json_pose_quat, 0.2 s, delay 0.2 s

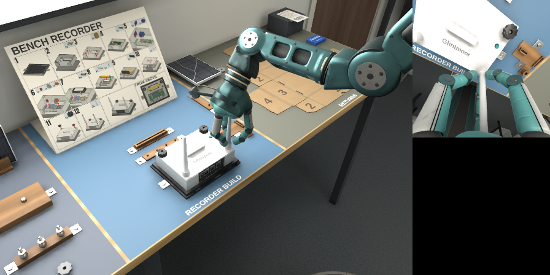R 474 131 889, 0 0 -100, 2 -100 0, 17, tips 0 -17 153, 15 9 153, -14 8 153. Base. Camera -2 643 1486, 56 -51 -65, -67 -74 1
{"arm": {"position": [0.474, 0.131, 0.889], "rotation": [0.002, 1.000, 0.012, -0.002], "gripper": 0.017, "thumb": [0.000, -0.017, 0.153], "index": [0.015, 0.009, 0.153], "middle": [-0.014, 0.008, 0.153]}, "base": [0.000, 0.000, 0.000]}

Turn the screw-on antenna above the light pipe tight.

{"arm": {"position": [0.475, 0.131, 0.890], "rotation": [0.000, 0.891, 0.453, -0.004]}}
